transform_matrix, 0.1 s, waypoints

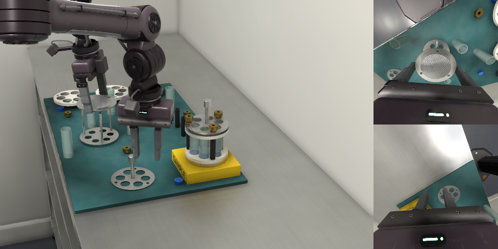R 450 -337 131, -1 0 -100, -89 46 0, 36. L 403 -6 124, 11 -6 -99, 51 86 0, 103. Base. Camera 173 -1420 748, 29 85 -44, 95 -32 0
right matrix: -0.463 -0.886 -0.006 0.450 -0.886 0.463 -0.003 -0.337 0.006 0.003 -1.000 0.131; gripper: 0.036
left matrix: -0.852 0.513 0.106 0.403 0.509 0.858 -0.060 -0.006 -0.122 0.003 -0.993 0.124; gripper: 0.103
base: 0.000 0.000 0.000

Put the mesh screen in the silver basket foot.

right matrix: -0.463 -0.886 -0.006 0.451 -0.886 0.463 -0.004 -0.336 0.006 0.003 -1.000 0.132
left matrix: -0.856 0.506 0.105 0.403 0.502 0.863 -0.064 -0.006 -0.123 -0.002 -0.992 0.117; gripper: 0.095
